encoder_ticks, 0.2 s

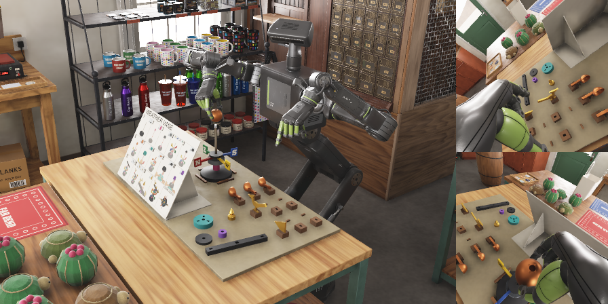R joints 108 25 -82 99 91 -66 62, 458 61 273, -17 32 -93, 91 42 -3, 29, tips 14 15 124, 14 74 125, 6 45 63, -10 42 56, -22 42 51. L joints 11 89 28 116 90 -93 26, 372 416 272, 0 0 -100, -100 0 0, 72, tips 15 12 123, 15 -106 124, 6 -43 74, -10 -40 66, -22 -39 60. Torso joints 352. Base. Camera 1474 1688 1008, -50 -76 -42, -83 55 0
3278,2330,1113,3173,3081,1302,2751,29,14,15,124,14,74,125,6,45,63,-10,42,56,-22,42,51,2179,3055,2366,3371,3070,992,2339,72,15,12,123,15,-106,124,6,-43,74,-10,-40,66,-22,-39,60,352,0,0,2048

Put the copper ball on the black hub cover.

3271,2298,1110,3132,3070,1309,2742,14,16,36,120,17,54,120,6,44,64,-10,42,57,-21,41,51,2179,3055,2366,3372,3071,992,2341,72,15,12,123,15,-106,124,6,-43,75,-10,-40,66,-21,-39,60,352,0,0,2048
